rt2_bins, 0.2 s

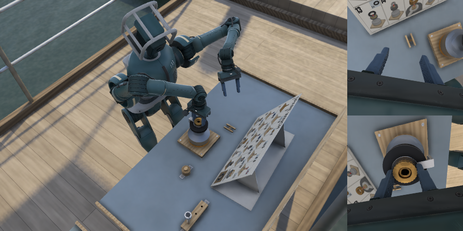R 383 -8 175, 0 0 -100, -99 -15 0, 47. L 389 235 209, 45 -21 -87, -44 -90 -1, 65. Base. Camera 1083 -711 1458, -50 39 -78, 67 74 -7

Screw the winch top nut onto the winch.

0 128 128 128 128 128 127 112 128 128 128 128 128 128 104 128 128 128
